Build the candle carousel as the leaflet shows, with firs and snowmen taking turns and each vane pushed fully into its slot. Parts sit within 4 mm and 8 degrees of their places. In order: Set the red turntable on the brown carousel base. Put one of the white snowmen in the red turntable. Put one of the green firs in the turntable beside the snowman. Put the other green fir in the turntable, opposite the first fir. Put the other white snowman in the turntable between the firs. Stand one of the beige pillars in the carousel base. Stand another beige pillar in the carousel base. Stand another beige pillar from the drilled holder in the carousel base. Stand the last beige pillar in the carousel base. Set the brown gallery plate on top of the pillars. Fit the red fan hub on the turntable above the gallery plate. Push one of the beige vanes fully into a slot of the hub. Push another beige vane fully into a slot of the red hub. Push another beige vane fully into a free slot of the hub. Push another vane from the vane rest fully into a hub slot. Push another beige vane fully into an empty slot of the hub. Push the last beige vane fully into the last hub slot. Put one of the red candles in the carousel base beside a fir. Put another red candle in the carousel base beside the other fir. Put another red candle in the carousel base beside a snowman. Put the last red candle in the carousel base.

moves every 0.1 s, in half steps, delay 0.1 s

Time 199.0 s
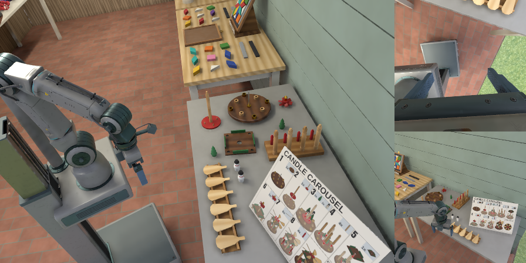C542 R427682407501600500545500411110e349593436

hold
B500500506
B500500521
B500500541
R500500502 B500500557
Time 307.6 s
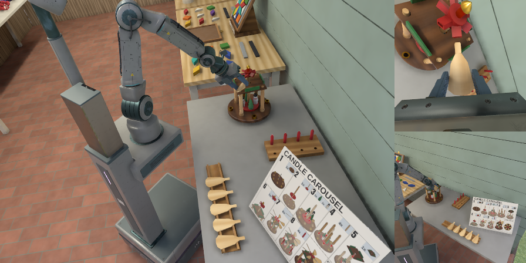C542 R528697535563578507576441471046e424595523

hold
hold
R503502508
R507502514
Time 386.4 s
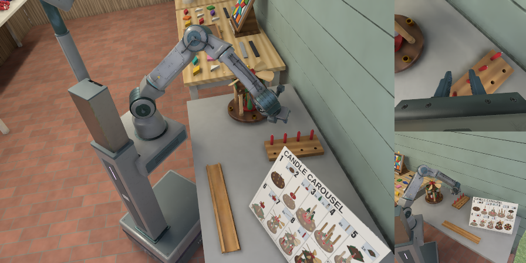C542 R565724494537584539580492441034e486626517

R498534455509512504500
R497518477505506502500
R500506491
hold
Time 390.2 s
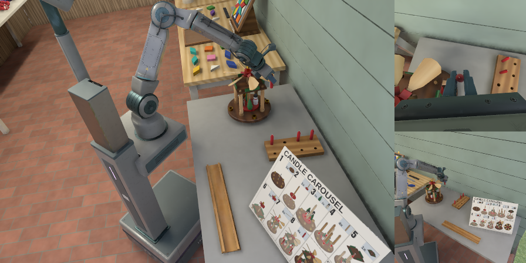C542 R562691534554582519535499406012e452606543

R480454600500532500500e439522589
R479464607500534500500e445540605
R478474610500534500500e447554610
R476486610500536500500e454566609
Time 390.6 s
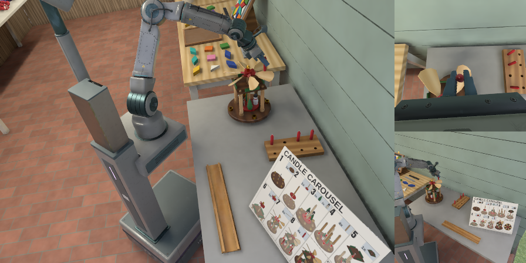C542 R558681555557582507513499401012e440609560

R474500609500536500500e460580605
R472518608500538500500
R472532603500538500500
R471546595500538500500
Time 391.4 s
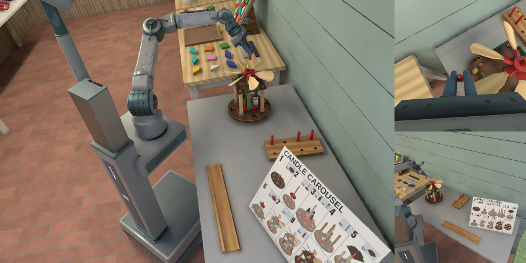C542 R545692597553582477461499408012e427645596

R465606511502540501500
R470608484500538500500
R474606460500534500500
R481598439500530500500e499554513
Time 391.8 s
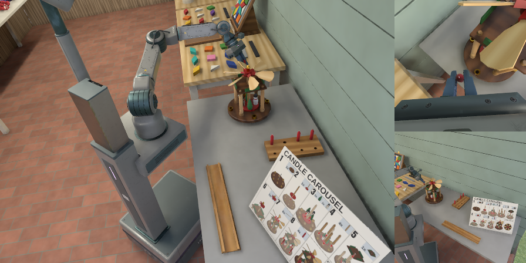C542 R538713600545582464437500422012e426663603

R488584429500526500500e500548509
R493562438500518500500
R497540453500512500500
R498520475
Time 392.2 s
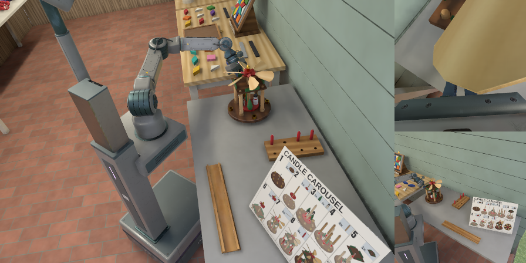C542 R535731587538582456424500435012e426672605

hold
hold
hold
R500508500
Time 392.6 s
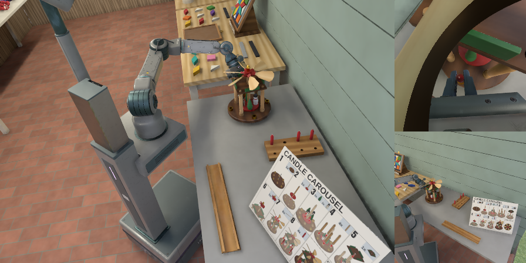C542 R535734584536582455422500437012e427673605

R500516500
R500522500
R500520500
R500520500
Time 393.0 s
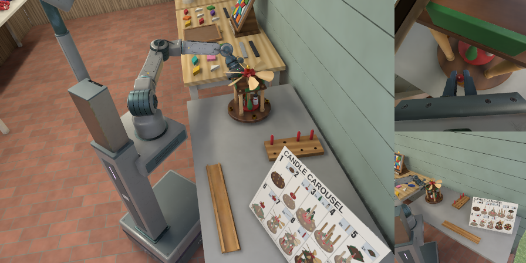C542 R535737584536582455422500437012e427675605

R500518500
R500512500
hold
hold
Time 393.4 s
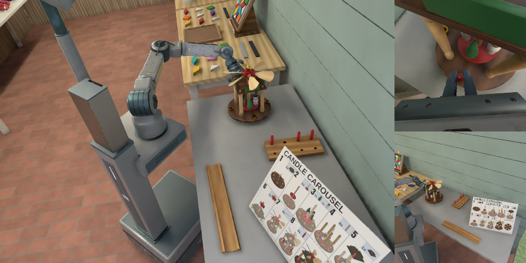C542 R535740584537582455422500437012e427676605

R500502500500500500517
hold
hold
hold
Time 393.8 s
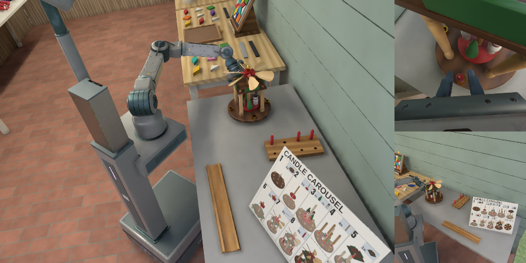C542 R535740584537582455422500437029e427676605

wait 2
R493480510
R488458523
R492432542500496500500e486474498
R506418555498492499500e495472496
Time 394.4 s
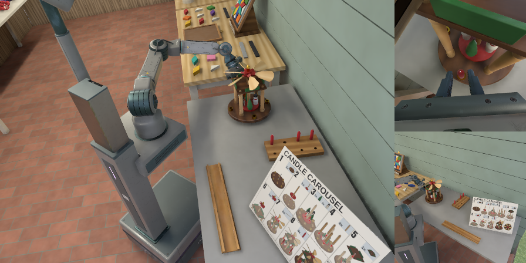C542 R533734587537582455423500437029e426674605

R531410559497484497500e511476494
R552410556493480495500e531474490
R574414541494476493500e548472486
R586418527494472493500e554472482
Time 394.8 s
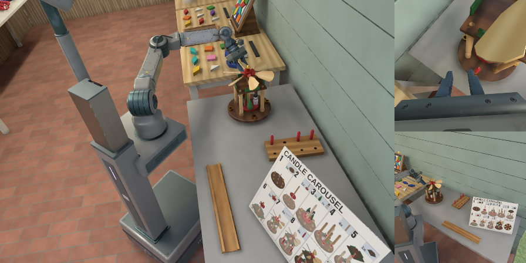C542 R541716599544579458431500428029e428669604

R593426502494468493500
R598432482493466490500
R597438460494466489500
R592446444496468489500
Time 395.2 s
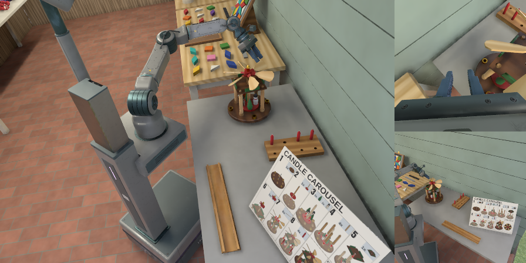C542 R560701599557575465448499415029e440662600

R589454432496468489500e538454469
R584462423496468489500e540448463
R577470416496468489500e539440456
R571478409499466488504e542428444
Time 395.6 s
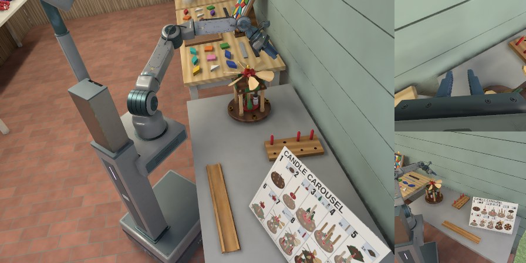C542 R578692584568569477468499405029e449653593

R567490403499466488500e547416427
R560498400499468488500e554406403
R550504402500470491500e557402381
R538510408500470491500e558404357
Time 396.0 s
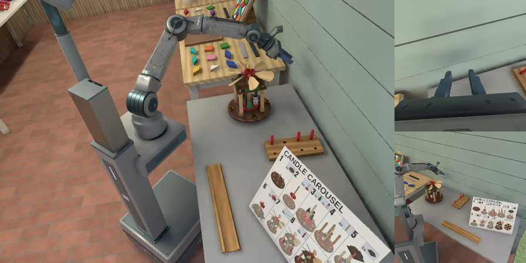C542 R591690564577563492490499400033e459636578

R529510425501474492500e550422362
R518510445501482494500e536446383
R511510459501486494500e532462394
R508510462500486496500e528470392
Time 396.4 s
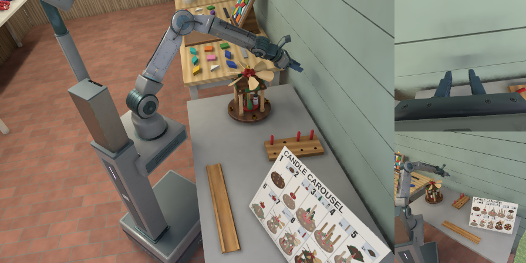C542 R597692550580560504506499400033e469621552

R508510458502486496500e523482412
R511518446502482496500
R514528429501476492500
R514538410502472490500
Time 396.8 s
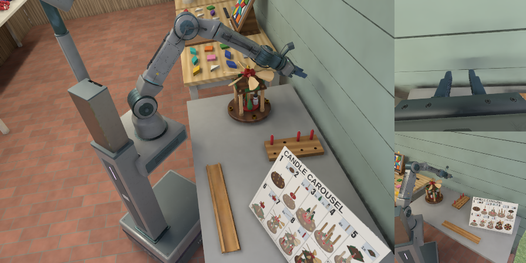C542 R599696539581558513516499401033e474617536

R509544399503470488500
R501552398502468490500
R495556402504468491500
R490560404504470491500
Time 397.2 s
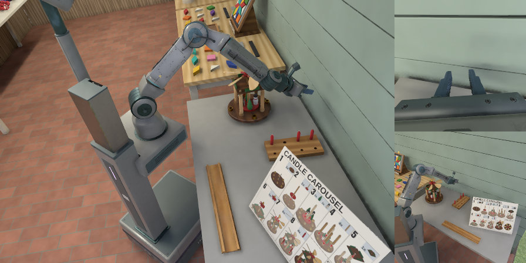C542 R600705519580552531537499407033e483624529

R485564406506470492500
R479566408506470492500
R477568409506470492500
R473570412506472492500
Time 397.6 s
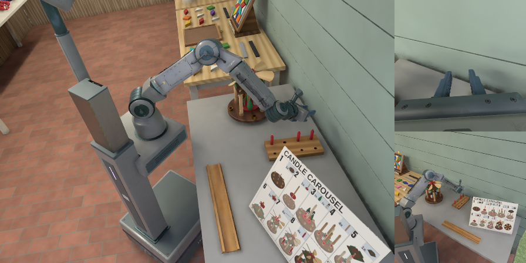C542 R597719500574546549556499417033e494636513

R471570417508472492500
R471562426508474492500
R477548444504480495500
R485530465503488497500
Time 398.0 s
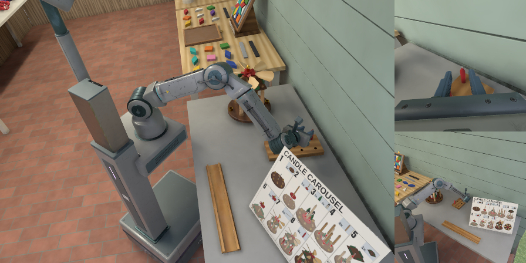C542 R591732484565540565571500429033e501653494

R493514486
hold
hold
hold
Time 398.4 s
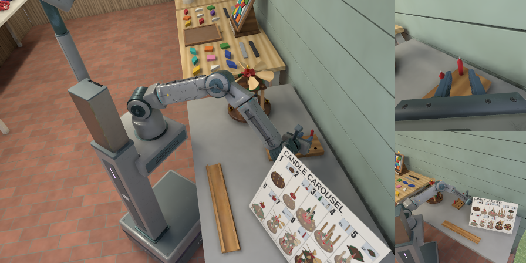C542 R590735480563538568573500432033e502659489

hold
R512506516498500499500
R528512532497502501500
R536518542497504501500
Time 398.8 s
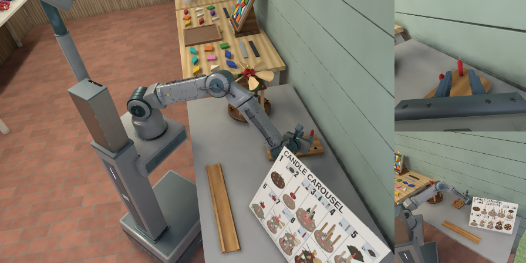C542 R591736483563539567573499432033e502659489

R537520540
R535520535
R528518530
R516508518
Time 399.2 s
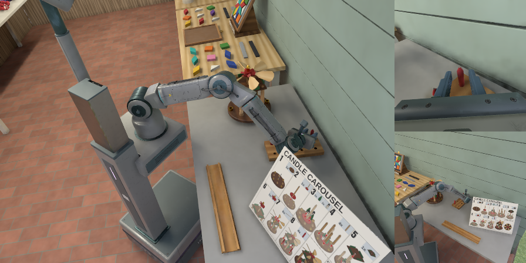C542 R599740490564539566572499431033e504663493

hold
R500500500
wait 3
R500500500500500500466
hold
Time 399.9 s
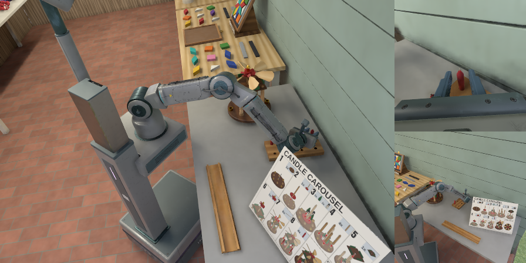C542 R600741492564539566572499431033e505665494

hold
hold
R500492500
R498478499
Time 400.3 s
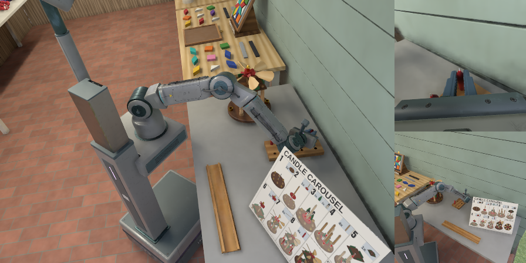C542 R600741492564539566572499431012e505665494

R497466501
R494460504
R478464516500496500500
R452470535500490500500e488450527
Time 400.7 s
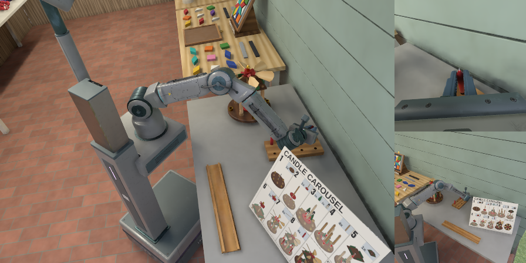C542 R599734492564539566572499431012e503660495

R428480554500486500500e484444537
R415488563500484500500e481442538
R409494567500484500500e480446535
R406494570500482500500
